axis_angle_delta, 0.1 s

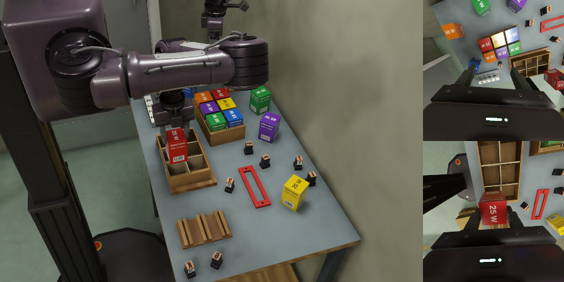R 275 -9 1021, 0 -1 -100, 100 1 0, 55. L 477 254 1132, 0 -1 -100, -35 -94 1, 80. Base. Camera 120 -866 1867, 21 68 -71, 96 -29 1

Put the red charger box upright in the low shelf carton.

right position: -0.1 0.1 -1.2; rotation: 0.98 0.02 0.21 0.3; gripper: 5.4
left position: 0.0 -0.1 0.0; rotation: 0.97 0.25 0.03 0.1
base: 0.0 0.0 0.0
